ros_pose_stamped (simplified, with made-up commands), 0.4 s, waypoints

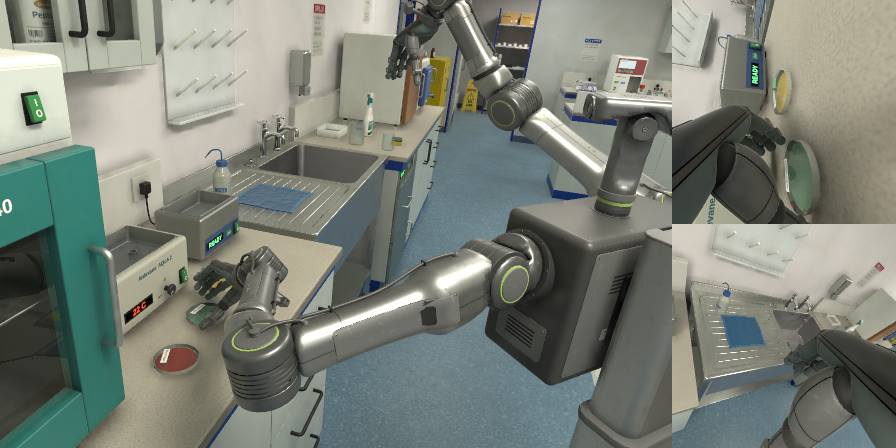R 709 71 552, 0 0 -100, 100 0 0, 114, tips 18 -13 147, 25 124 148, 5 125 149, -15 125 145, -33 123 122. L 541 674 27, 22 63 -74, -96 28 -5, 105, tips 18 6 148, 25 -117 149, 5 -117 149, -15 -118 145, -33 -117 126. Camera -488 886 694, 81 -43 -39, -44 -89 7
right_pose: {position: {x: 0.7086, y: 0.0707, z: 0.5517}, orientation: {x: -0.707, y: -0.707, z: 0.002, w: 0.000}}
right_gripper: {position: 0.1142}
right_thumb: {thumb_x: 0.0177, thumb_y: -0.0126, thumb_z: 0.1470}
right_index: {index_x: 0.0251, index_y: 0.1241, index_z: 0.1484}
right_middle: {middle_x: 0.0047, middle_y: 0.1246, middle_z: 0.1491}
right_ring: {ring_x: -0.0149, ring_y: 0.1251, ring_z: 0.1447}
right_little: {little_x: -0.0334, little_y: 0.1229, little_z: 0.1224}
left_pose: {position: {x: 0.5407, y: 0.6738, z: 0.0275}, orientation: {x: -0.568, y: 0.741, z: 0.194, w: 0.300}}
left_gripper: {position: 0.1048}
left_thumb: {thumb_x: 0.0181, thumb_y: 0.0058, thumb_z: 0.1478}
left_index: {index_x: 0.0250, index_y: -0.1168, index_z: 0.1493}
left_middle: {middle_x: 0.0049, middle_y: -0.1169, middle_z: 0.1493}
left_ring: {ring_x: -0.0148, ring_y: -0.1175, ring_z: 0.1447}
left_little: {little_x: -0.0327, little_y: -0.1166, little_z: 0.1257}

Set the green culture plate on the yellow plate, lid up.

right_pose: {position: {x: 0.7084, y: 0.0700, z: 0.5516}, orientation: {x: -0.707, y: -0.707, z: 0.001, w: 0.000}}
left_pose: {position: {x: 0.5410, y: 0.6730, z: 0.0214}, orientation: {x: -0.570, y: 0.742, z: 0.193, w: 0.295}}
left_gripper: {position: 0.1026}
left_thumb: {thumb_x: 0.0181, thumb_y: 0.0028, thumb_z: 0.1478}
left_index: {index_x: 0.0250, index_y: -0.1158, index_z: 0.1493}
left_middle: {middle_x: 0.0049, middle_y: -0.1159, middle_z: 0.1493}
left_ring: {ring_x: -0.0148, ring_y: -0.1155, ring_z: 0.1447}
left_little: {little_x: -0.0327, little_y: -0.1146, little_z: 0.1267}
